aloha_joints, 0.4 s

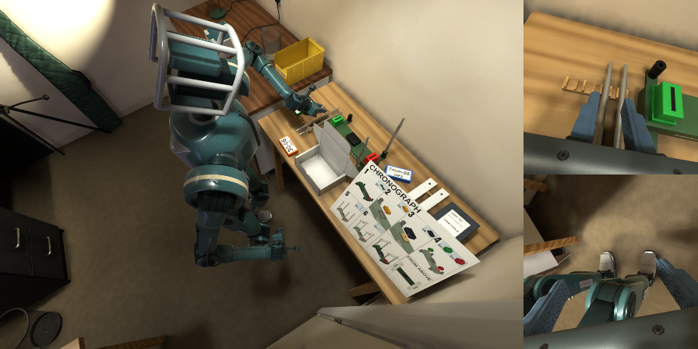R joints -26 19 -9 85 -132 50 -17, 203 -210 625, 12 43 -90, 12 -90 -41, 104. L joints 32 70 -70 119 2 -69 -79, 443 373 912, 68 34 -65, 46 -89 1, 26. Torso joints 492. Base. Camera 260 -511 1896, -11 47 -87, 99 -1 -13
[0.554, 1.213, -1.224, 2.085, 0.028, -1.208, -1.385, 0.24, -0.448, 0.335, -0.160, 1.477, -2.311, 0.872, -0.297, 0.95, 0.492, 0.000, 0.000, 0.000]

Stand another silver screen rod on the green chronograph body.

[0.547, 1.197, -1.228, 2.044, 0.014, -1.182, -1.380, 0.20, -0.448, 0.335, -0.160, 1.477, -2.312, 0.872, -0.296, 0.95, 0.492, 0.000, 0.000, 0.000]
